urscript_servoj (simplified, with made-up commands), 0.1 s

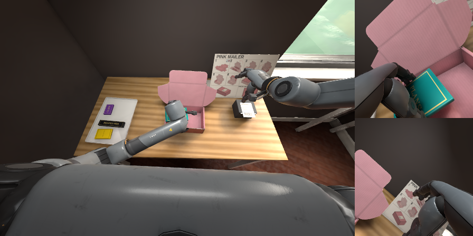R joints -22 144 -12 130 -31 -24 163, 504 -272 1138, 30 3 -95, 95 11 31, 96, tips 17 -13 122, 29 105 124, 6 107 124, -18 107 121. L joints 15 20 -56 107 -10 -85 70, 479 24 932, -3 1 -100, -99 -14 3, 86, tips 17 5 124, 28 -98 126, 6 -97 124, -17 -98 121. Torso joints 804. Base. Head 3 61. Camera 115 3 1541, 48 2 -88, 4 -100 0
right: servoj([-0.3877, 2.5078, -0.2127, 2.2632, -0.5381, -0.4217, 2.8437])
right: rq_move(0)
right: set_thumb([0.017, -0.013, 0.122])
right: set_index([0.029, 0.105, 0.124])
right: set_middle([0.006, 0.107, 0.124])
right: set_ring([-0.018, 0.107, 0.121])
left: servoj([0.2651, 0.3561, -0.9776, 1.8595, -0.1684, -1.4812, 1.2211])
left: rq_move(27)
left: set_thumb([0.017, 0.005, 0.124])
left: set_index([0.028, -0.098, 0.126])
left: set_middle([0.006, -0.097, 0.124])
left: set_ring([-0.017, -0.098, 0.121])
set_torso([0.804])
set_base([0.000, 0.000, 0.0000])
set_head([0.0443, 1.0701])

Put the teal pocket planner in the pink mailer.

right: servoj([-0.3859, 2.5088, -0.2133, 2.2648, -0.5373, -0.4220, 2.8438])
right: set_index([0.029, 0.106, 0.123])
left: servoj([0.3588, 0.2864, -1.0312, 1.7337, -0.1098, -1.3765, 1.1479])
left: rq_move(67)
left: set_thumb([0.017, -0.014, 0.127])
left: set_index([0.028, -0.091, 0.128])
left: set_middle([0.006, -0.091, 0.125])
left: set_ring([-0.017, -0.095, 0.122])
set_base([0.000, 0.000, 0.0003])
